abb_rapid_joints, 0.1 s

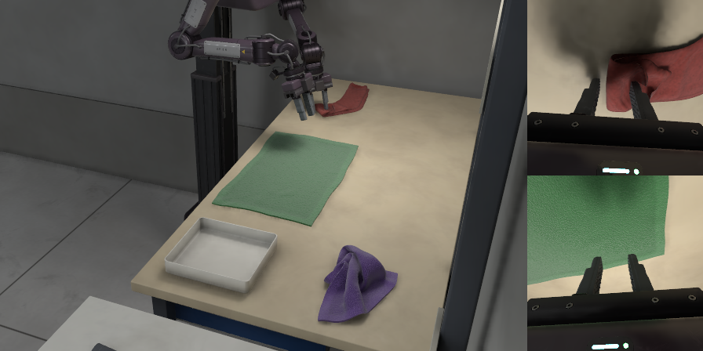R joints -30 8 4 127 -17 -75 29, 375 -256 933, 37 -7 -93, 17 98 -1, 34. L joints -6 26 -52 106 -4 -74 13, 305 51 819, 21 -2 -98, 72 68 14, 40. Torso joints 873. Base. Camera 1020 -1910 1737, -38 78 -50, 90 44 0
T_ROB_R: MoveAbsJ [-29.6,8.3,4.1,126.6,-16.9,-74.9,29.4], vmax, fine, tool0;
T_ROB_R: g_MoveTo 34.2;
T_ROB_L: MoveAbsJ [-6.1,25.7,-51.8,105.8,-4.0,-73.7,13.1], vmax, fine, tool0;
T_ROB_L: g_MoveTo 40.0;
Set_torso [873.3];
Set_base [0.0,0.0,0.0];

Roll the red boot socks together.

T_ROB_R: MoveAbsJ [-29.6,8.3,4.1,126.5,-16.9,-74.9,29.4], vmax, fine, tool0;
T_ROB_L: MoveAbsJ [-6.6,25.5,-50.2,105.3,-5.0,-73.1,12.6], vmax, fine, tool0;
T_ROB_L: g_MoveTo 14.0;
Set_base [0.0,-0.1,0.0];
